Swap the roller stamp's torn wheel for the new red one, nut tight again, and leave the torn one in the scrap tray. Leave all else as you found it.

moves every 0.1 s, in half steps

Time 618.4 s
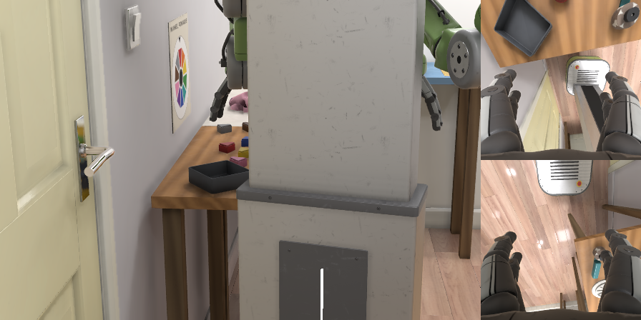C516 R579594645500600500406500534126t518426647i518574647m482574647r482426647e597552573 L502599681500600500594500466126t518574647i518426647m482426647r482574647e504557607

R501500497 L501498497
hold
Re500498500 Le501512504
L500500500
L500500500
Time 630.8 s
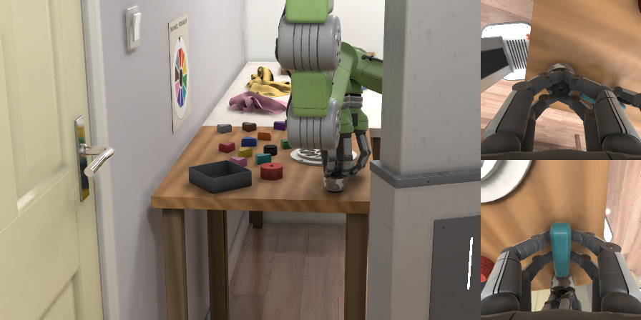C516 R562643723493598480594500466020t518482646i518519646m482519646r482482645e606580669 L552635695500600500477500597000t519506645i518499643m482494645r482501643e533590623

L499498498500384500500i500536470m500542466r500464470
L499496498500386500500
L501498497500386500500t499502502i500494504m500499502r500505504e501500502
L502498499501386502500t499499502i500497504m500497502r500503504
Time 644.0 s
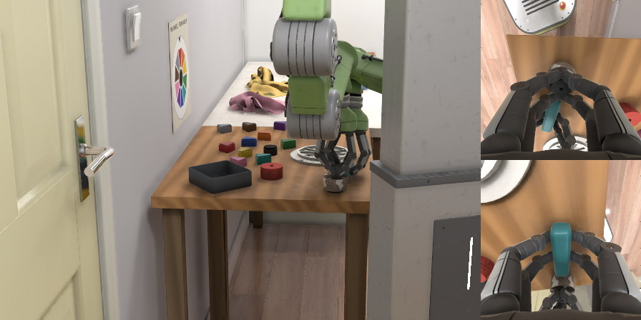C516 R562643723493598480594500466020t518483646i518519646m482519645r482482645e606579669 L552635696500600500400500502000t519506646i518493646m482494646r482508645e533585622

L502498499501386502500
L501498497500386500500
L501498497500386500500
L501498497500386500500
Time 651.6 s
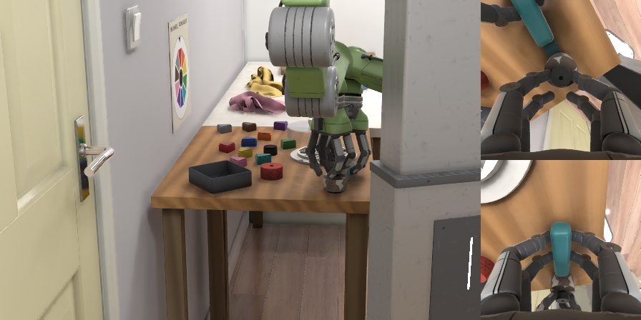C516 R562643723493598480594500466020t518483646i518519646m482519645r482482645e606578669 L549634692500600500574500432025t518520647i518479647m482482646r482517646e532573617

L515496490500386500500t500498499i499502499m500498500r500502500
L517496493500386500500i499502499
L518498495500388500500t500499499i499502499
L515498497500412500500i499503499
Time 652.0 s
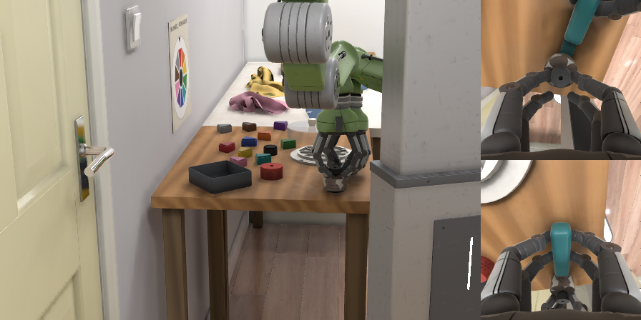C516 R562643723493598480594500466020t518482646i518519646m482519645r482482645e606578669 L553634691500600500600500507025t518520646i518479647m482481646r482519646e532569617

L508498497500456500500t500495499i499507498m500505499r500495499
Rt500533481i500454472m500453467 Lt500491497i499512496m500510497r500490497
Lt500490497i499514496m500511497r500489497
Lt500493498i499511497m500505499r500495499
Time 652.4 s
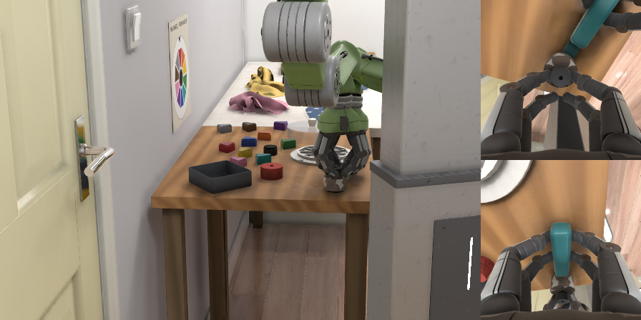C516 R562643723493598480594500466020t518482646i518519646m482519645r482482645e606578669 L553634691500600500598500518023t518519646i518480646m482489644r482511643e532568617

Lt500496499i500505498m500499500r500501500
L501500497t500501500i500499500m500495501r500505501
L496502498500524500500m500494501r500506501
L489502498500568500500t500502500i500498500m500495501r500505501
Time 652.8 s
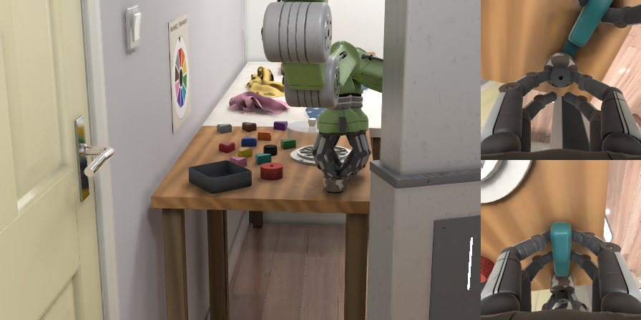C516 R562643723493598480594500466020t518483646i518519646m482519646r482482645e606578669 L552634691500600500600500505026t518520647i518479647m482486644r482514644e532569617

L486500500501600502500t500502500i500498500m500496501r500504501
L485500503501612502500t500503500i500497500m500496501r500504501
L484500506500614500500t500506500i500494500m500491501r500509501
L488498511500614500500t500505500i500496500m500491501r500509501
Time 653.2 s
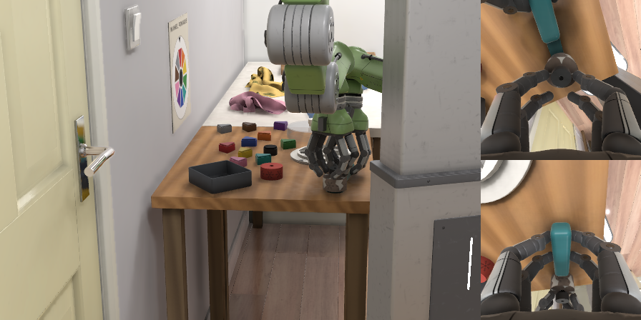C516 R562643723493598481594500466020t518483646i518519646m482519645r482482645e606578669 L549635692500600500572500431036t518526647i518474647m482479645r482521645e532571617

L492498513500614500500m500493501r500508501
Re499496503 L495498513500614500500m500496501e503522515
L497500514500614500500
L500500514500614500500
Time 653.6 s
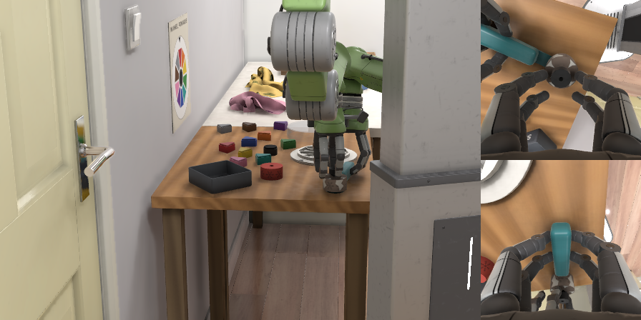C516 R562643723493598481594500466020t518483646i518519646m482519645r482482645e606578669 L548635696500600500497500400039t518527647i518473647m482474646r482526646e532575620

L503498515500614500500m500499500r500501501
L507498514500614500500
L511498512500612500500
L512498511500612500500
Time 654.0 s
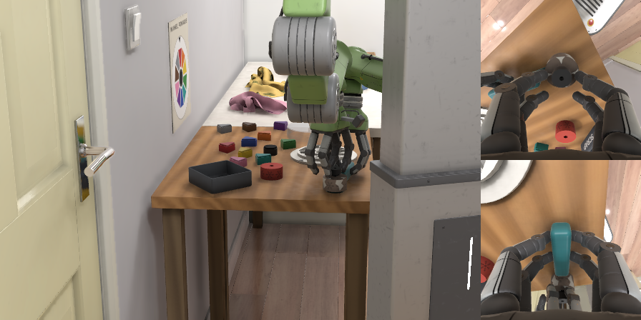C516 R562643723493598481594500466020t518483646i518519646m482519645r482482645e606578669 L549635699500600500424500435039t518527647i518473647m482473646r482527647e533578623

L514500507500614500500
L517500503500614500500
L519498499502612499500
L518498498502614499500
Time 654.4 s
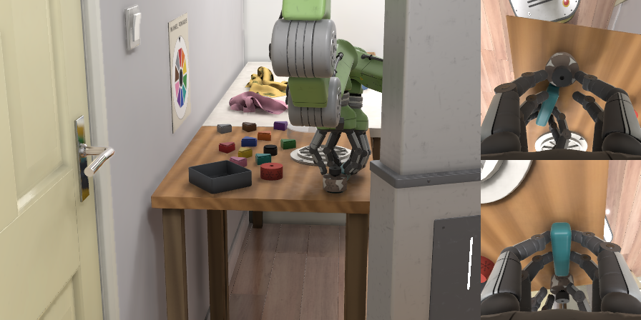C516 R562643723493598481594500466020t518483646i518519646m482519645r482482645e606578669 L553635700500600500401500513039t518527647i518473647m482473646r482527647e534580625

Re499496503 L517500493500614500500e502518503
L515498490500614500500
L513498487500612500500
L512498485500612500500
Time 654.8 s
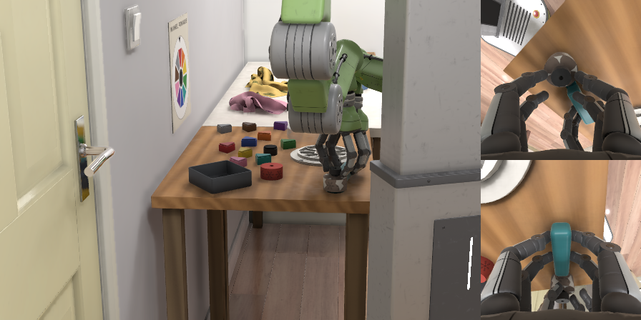C516 R562643723493598481594500466020t518483646i518519646m482519645r482482645e606578669 L556634698500600500444500583039t518527647i518473647m482473646r482527647e534583625

L508500483500614500500
L504500481500614500500
L501500480500614500500
L499500481500612500500
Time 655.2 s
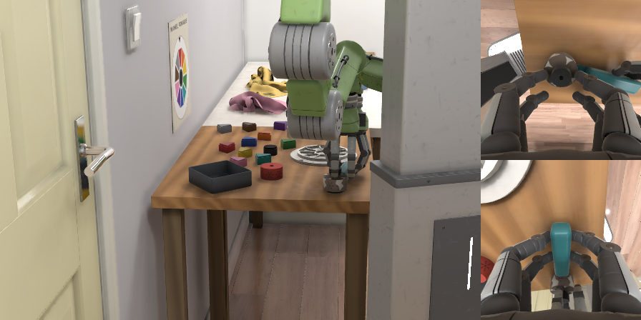C516 R562643723493598481594500466020t518483646i518519646m482519645r482482645e606577669 L557635694500600500524500597039t518527647i518473647m482473646r482527647e534586622

L497498485500596500500t500495500i500505500m500505500r500494500
L495498489500568500500
L496500493500538500500t500495500i500505500m500505500r500494500
L499500496500516500500t500499500i500502500m500501500r500498500
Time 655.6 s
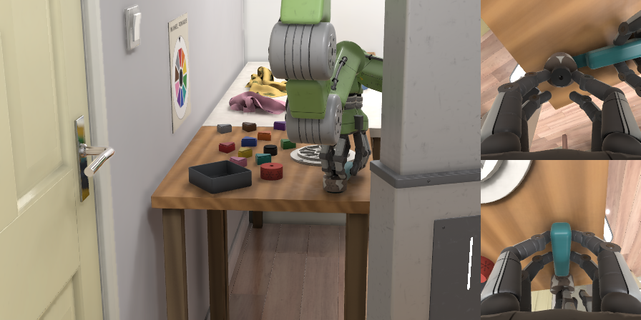C516 R562643723493598481594500466020t518483646i518519646m482519645r482482645e606577669 L556635693500600500563500578028t518522647i518478647m482478646r482521647e533587621

L503498501500490500500t500495499i500507498m500507498r500493498
L504498502500462500500t500498500i500502500m500502500r500499500
L504500507500434500500t500498499i500504499m500503499r500496499
L505500511500408500500t500495499i500508498m500506499r500493498
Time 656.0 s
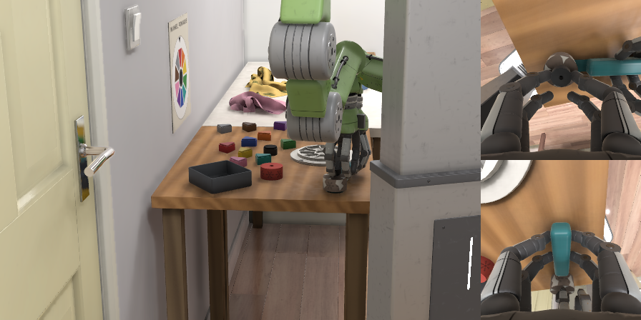C516 R562643723493598481594500466020t518483646i518519646m482519645r482482645e606577669 L556635694500600500541500591025t518521646i518479647m482481646r482519646e533586621

L503498515500392500500t500492497i500513496m500510497r500488496
L501498516500388500500t500492497i500512496m500509497
L496498515500386500500t500492498i500511497m500505499r500495499
L493498514501386502500t500495499i500508498m500499501r500502501
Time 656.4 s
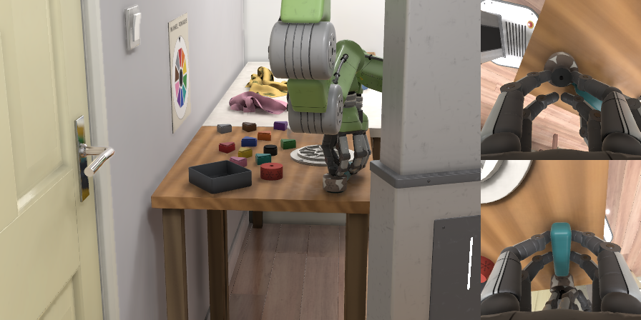C516 R562643723493598480594500466020t518483646i518519646m482519645r482482645e606577669 L556635698500600500453500588023t518520646i518481646m482490643r482508643e534583624

L491498511501386502500t500496499i500506499m500495502r500505502
L488498508500386500500t500497499i500505499m500494502r500506502
L484498506500386500500i500504499m500495501r500505502
L483498504500386500500t501498499i500503499m500496501r500504501
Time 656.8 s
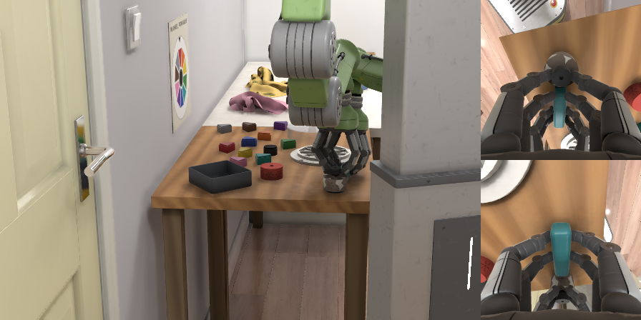C516 R562643723493598480594500466020t518482646i518519646m482519645r482482645e606577669 L553634700500600500403500524024t518520647i518480647m482484645r482514645e534580626

L484500498500388500500
L483500497500388500500i500502500m500498501
L484498491500386500500t500498500r500502501
L487498487501386502500
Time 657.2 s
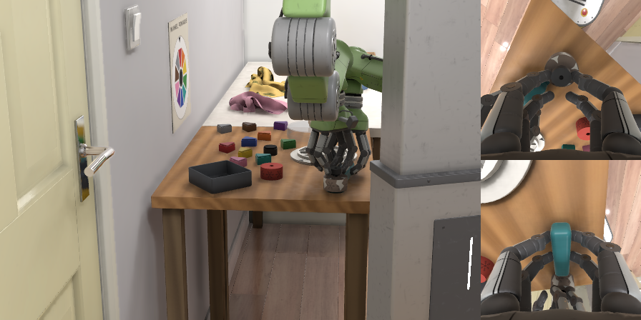C516 R562643723493598480594500466020t518482646i518519646m482519646r482483645e606578669 L550634699500600500417500444025t518520647i518480647m482482646r482516646e533577624

L488498486501386502500i500502499m500499500
L492500484500386500500
L493500483500386500500
L498498482500388500500m500499500
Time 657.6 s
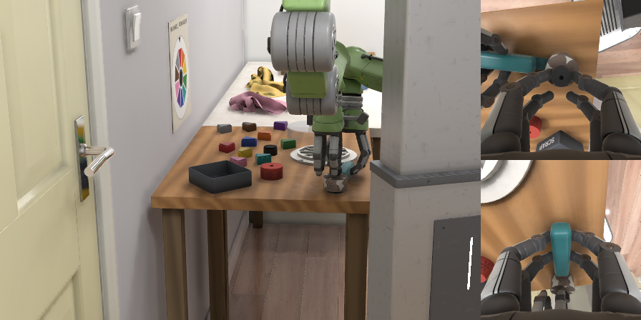C516 R562643723493598481594500466020t518482646i518519646m482519646r482482645e606577669 L548634696500600500486500401025t518520647i518480647m482481646r482517646e532573621

L502498482500388500500
L505498482500386500500t500499499
L508500483500386500500
L510498483500386500500
